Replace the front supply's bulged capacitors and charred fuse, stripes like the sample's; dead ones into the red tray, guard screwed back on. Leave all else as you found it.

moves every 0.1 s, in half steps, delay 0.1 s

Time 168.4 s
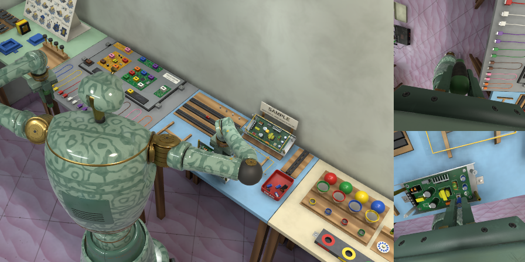C549 R535882541500600500575500434011e550807473 L343840595500600500576500565029e286802554

R503542490
R500524498
R500508500
hold
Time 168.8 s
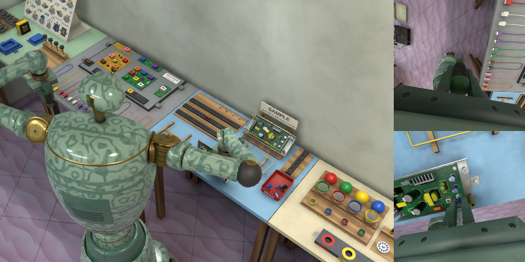C549 R536891537500600500575500434011e550806472 L343840595500600500576500565029e286802554

hold
hold
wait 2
R498498502
hold
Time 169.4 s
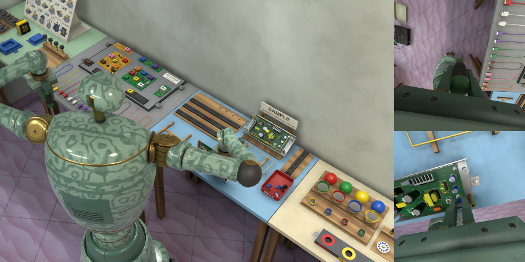C549 R536891537500600500575500434011e550806473 L343840595500600500576500565029e286802554

R500500500
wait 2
R500504500
R500510500
R500510500
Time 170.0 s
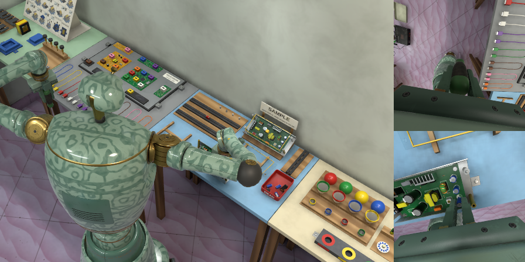C549 R536891538500600500575500434011e550807473 L343840595500600500576500565029e286802554

R500506500
R500504500
R500506500
R500508498e500508500
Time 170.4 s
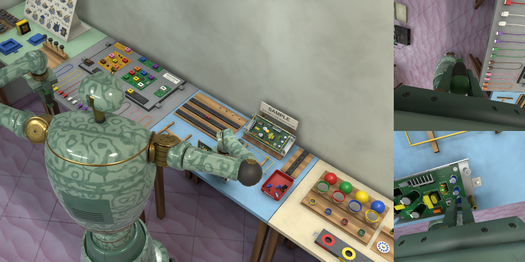C549 R536893538500600500575500434011e550807474 L343840595500600500576500565029e286802554

R500508498
R500510498
R500512498
hold
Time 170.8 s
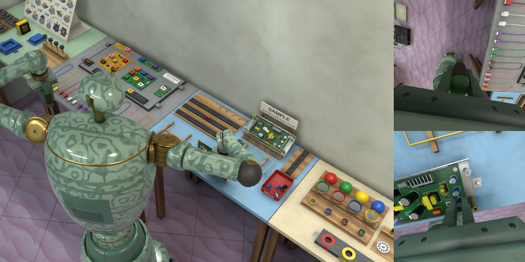C549 R536894538500600500575500434011e550808474 L343840595500600500576500565029e286802554

R500510498
hold
hold
R500510498
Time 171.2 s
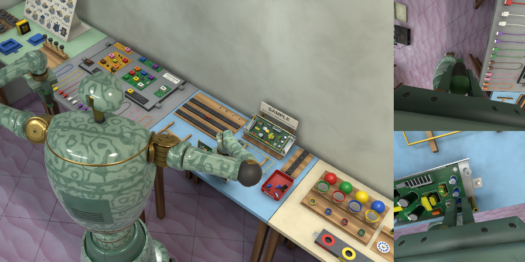C549 R536895538500600500575500434011e550808474 L343840595500600500576500565029e286802554

R500514498
R500516498
R500514498
R500510500
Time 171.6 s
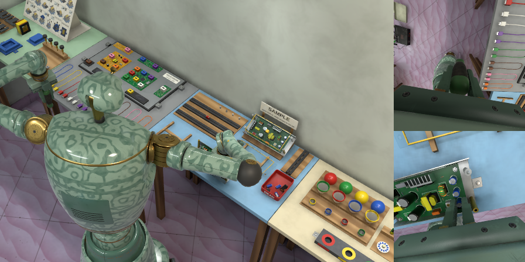C549 R536895538500600500575500434012e551808474 L343840595500600500576500565029e286802554

R500506500
hold
hold
R500502500
R500500500
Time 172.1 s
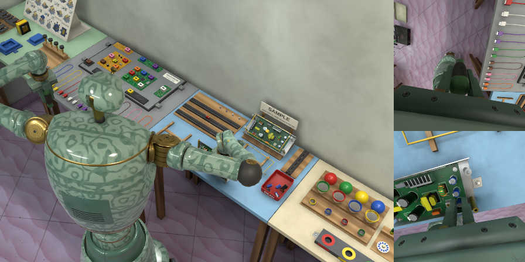C549 R536895538500600500575500434011e551808474 L343840595500600500576500565029e286802554

R500498500
R500498500500500500510
R500498500500500500504
hold
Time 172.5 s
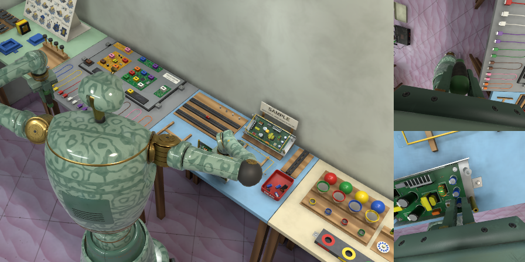C549 R536895538500600500575500434021e551808474 L343840595500600500576500565029e286802554

hold
hold
R500492500
R500484500
R500476498
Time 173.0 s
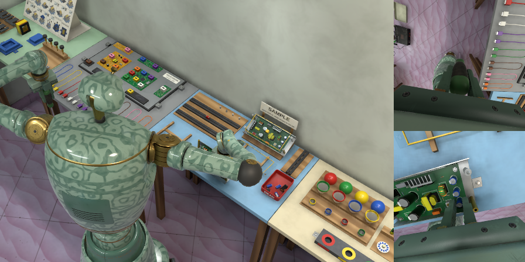C549 R536894538500600499575500434015e550808474 L343840595500600500576500565029e286802554

R498470502
R495460520
R491454541
R487470569
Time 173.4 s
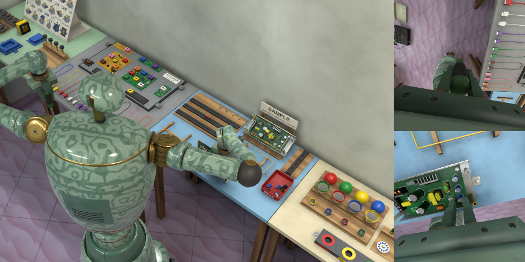C549 R535887540500600500575500434015e550807474 L343840595500600500576500565029e286802554

R483490593500498500500
R481500604
R481500606500500500515
R481498604
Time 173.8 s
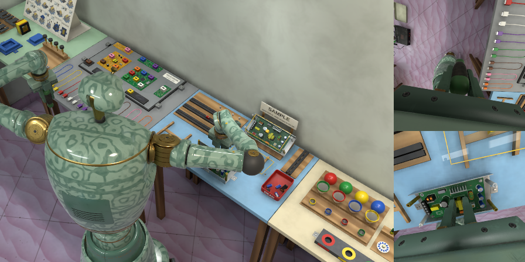C549 R533883556500600499575500434015e555813492 L343840595500600500576500565029e286802554

R481498604502498500500e495520601
R479498604e487512601
R481498604
R481500604
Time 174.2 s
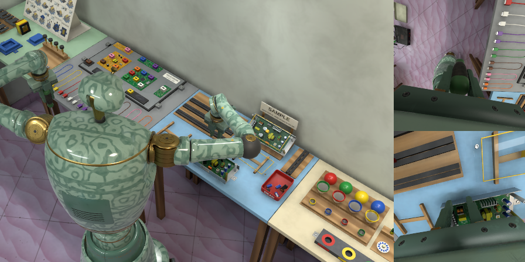C549 R528883582500600499576500435030e554818515 L343840595500600500576500565029e286802554

R481500604502498500500
R481498604
R481500604
R483508597
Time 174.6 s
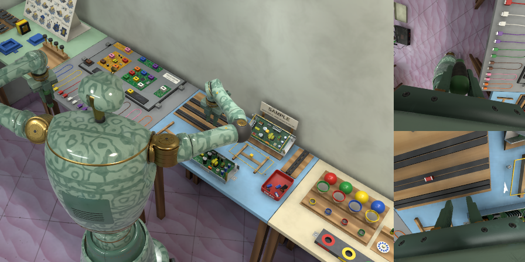C549 R524883605499600499576500435030e547821537 L343840595500600500576500565029e286802554

R486516587
R492530555502498498500
R498538522
R504528506
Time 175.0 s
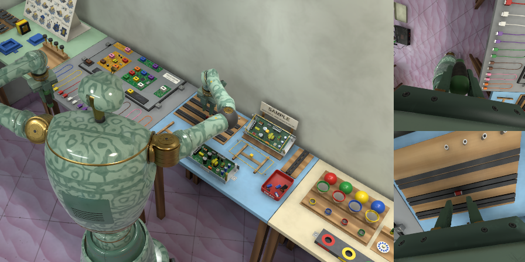C549 R521886622499600499577500436030e535823553 L343840595500600500576500565029e286802554

R504510500
hold
hold
hold
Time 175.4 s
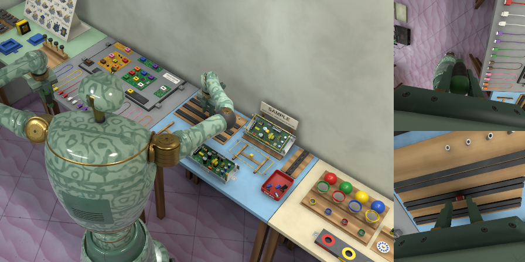C549 R521891624500600500577500436030e535824554 L343840595500600500576500565029e286802554

hold
R502500498
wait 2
R500498498
hold
R500500498
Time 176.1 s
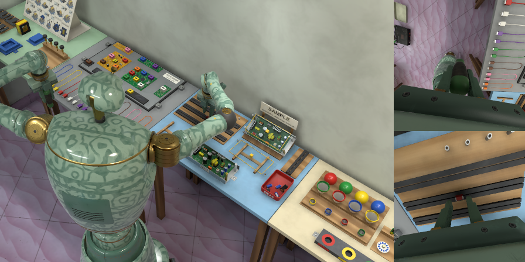C549 R521891624500600500577500436030e535824553 L343840595500600500576500565029e286802554

R500512498
R500526498
R500528498
R500522498
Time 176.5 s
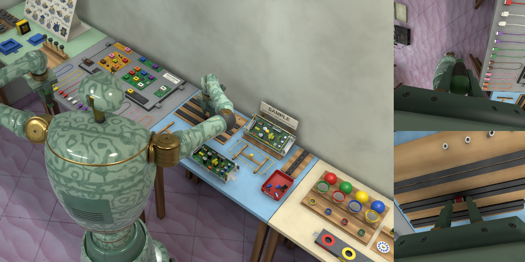C549 R521895623500600500577500436030e534826553 L343840595500600500576500565029e286802554

R500512500
hold
hold
R500498498500500500470
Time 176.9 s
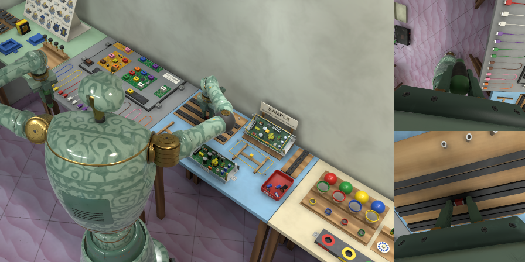C549 R521897623500600500577500436030e534828554 L343840595500600500576500565029e286802554

hold
hold
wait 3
R500480500
R500458498
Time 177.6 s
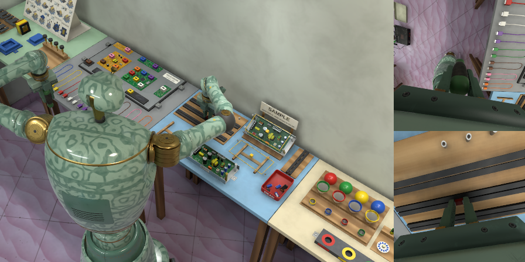C549 R521897623500600500577500436019e534827553 L343840595500600500576500565029e286802554

R499436486
R494428470
R488450441
R484480411
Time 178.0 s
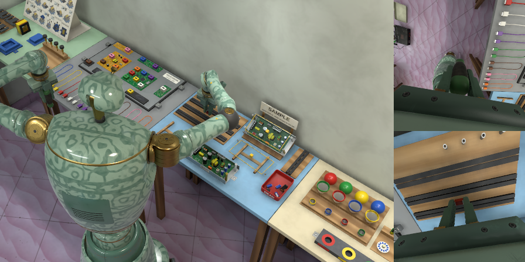C549 R521885620501600500577500436019e538821550 L343840595500600500576500565029e286802554

R481494397
R479498395
R479500395
R479502395
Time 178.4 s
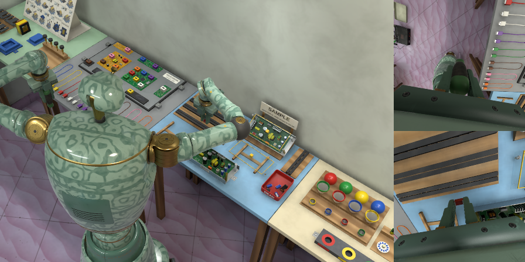C549 R517882600501600501577500436019e548819535 L343840595500600500576500565029e286802554

R480502393
R480502393
R479502395
R479504399
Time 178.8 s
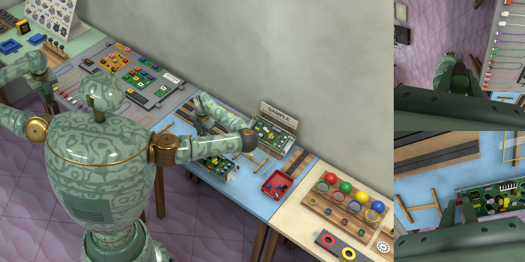C549 R513882580501600501577500436019e554818518 L343840595500600500576500565029e286802554

R484522417
R488540439
R494548466
R497544488498500500500
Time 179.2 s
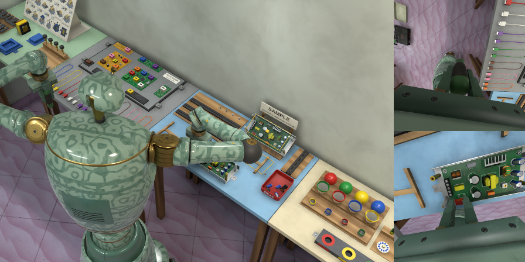C549 R508887559500600500577500436019e555818506 L343840595500600500576500565029e286802554

R500524498
hold
R500500500
hold
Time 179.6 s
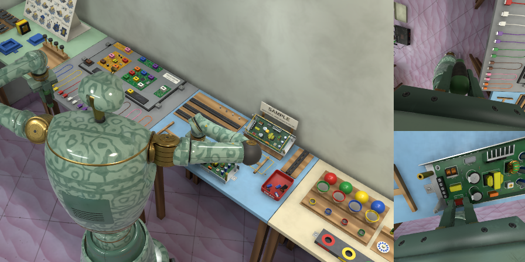C549 R508893558500600499577499436019e555820506 L343840595500600500576500565029e286802554

hold
hold
hold
R498498500
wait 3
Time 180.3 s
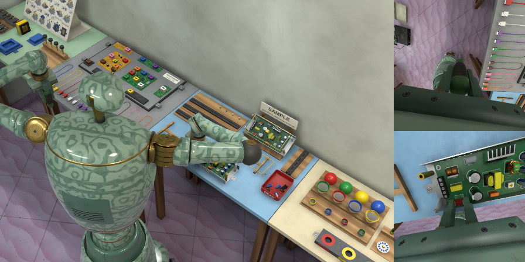C549 R508893558500600499577499436019e555820507 L343840595500600500576500565029e286802554

R500506500
R500510500
R500508500500500498500
R500506500
R500506500
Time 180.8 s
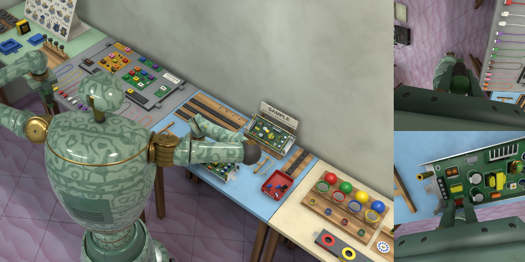C549 R508894558501600499577499436019e555821507 L343840595500600500576500565029e286802554

R500506498
R500506498
R500508500
R500512500
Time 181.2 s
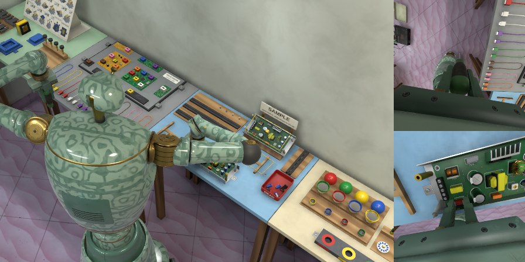C549 R508895558501600499577499436019e555821508 L343840595500600500576500565029e286802554

R500514500
hold
R500516500
hold
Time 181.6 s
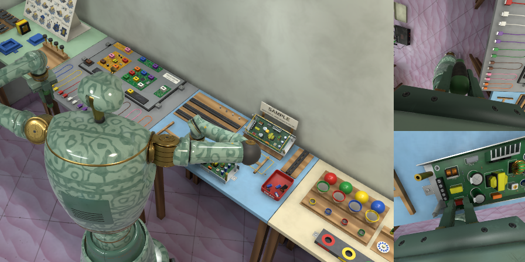C549 R508895558501600499577499436019e555821508 L343840595500600500576500565029e286802554

hold
R502506500
R502498498500502500500
R502496498
hold
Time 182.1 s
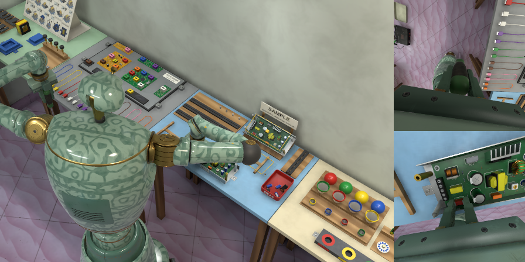C549 R508895558501600499577499436019e555821508 L343841595500600500576500565029e286802554

R500500500
R500504500
R500506500
R500508500
